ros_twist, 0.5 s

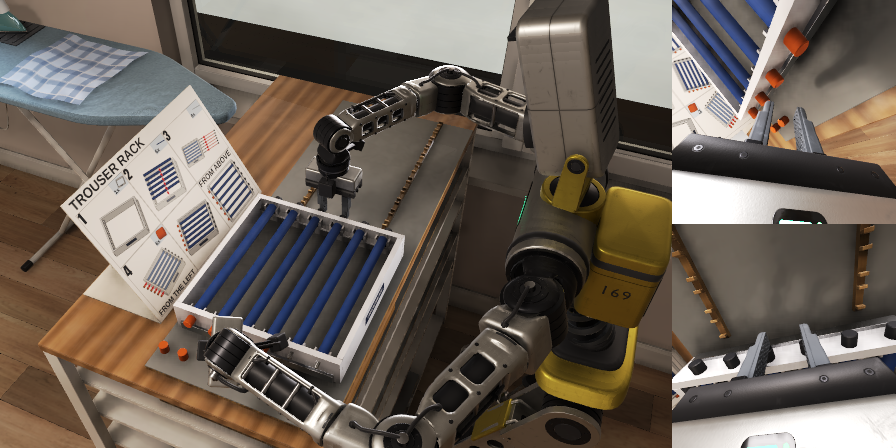R 503 -71 56, 0 0 -100, -100 1 0, 42. L 539 355 77, 45 -44 -78, -27 77 -58, 28. Base. Camera 67 906 1063, 29 -65 -70, -92 -39 -2

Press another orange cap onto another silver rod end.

right_twist: {linear: {x: 0.000, y: 0.000, z: 0.000}, angular: {x: 0.00, y: 0.00, z: 0.00}}
right_gripper: {position: 0.042}
left_twist: {linear: {x: 0.092, y: 0.012, z: 0.012}, angular: {x: 0.75, y: -0.37, z: -0.44}}
left_gripper: {position: 0.028}
cmd_vel: {linear: {x: 0.000, y: 0.000}, angular: {z: 0.000}}
